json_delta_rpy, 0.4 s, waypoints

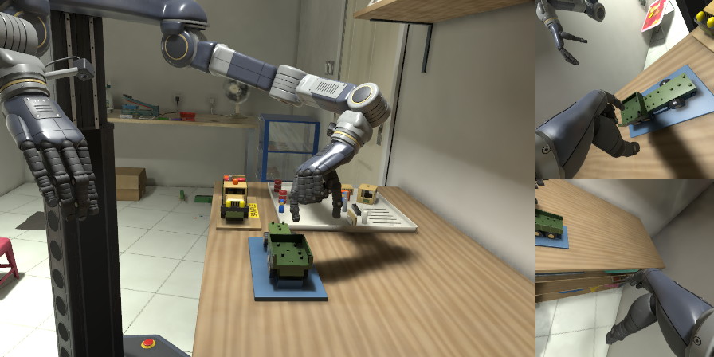R 401 -288 202, 0 0 -100, 100 0 0, 96, tips 15 -12 123, 21 106 124, 4 106 125, -13 107 122, -28 104 102. L 586 98 127, 22 -13 -97, 56 83 1, 46, tips 15 -6 125, 15 -90 126, 6 -43 75, -10 -40 66, -22 -38 60. Base. Camera 928 -538 387, -57 78 -27, 80 60 6

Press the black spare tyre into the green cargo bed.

{"right": {"position": {"x": -0.2, "y": 0.6, "z": 0.2}, "rotation": {"roll": -0.1, "pitch": -0.1, "yaw": 0.0}}, "left": {"position": {"x": 11.1, "y": 116.2, "z": -4.4}, "rotation": {"roll": 0.0, "pitch": 0.1, "yaw": 21.7}, "grip": 0.30, "thumb": {"thumb_x": 0.5, "thumb_y": -16.5, "thumb_z": -1.5}, "index": {"index_x": 0.5, "index_y": 17.2, "index_z": -1.6}, "middle": {"middle_x": 0.0, "middle_y": 0.0, "middle_z": -1.1}, "ring": {"ring_x": 0.0, "ring_y": 0.1, "ring_z": -0.1}, "little": {"little_x": 0.6, "little_y": -0.5, "little_z": -0.9}}}
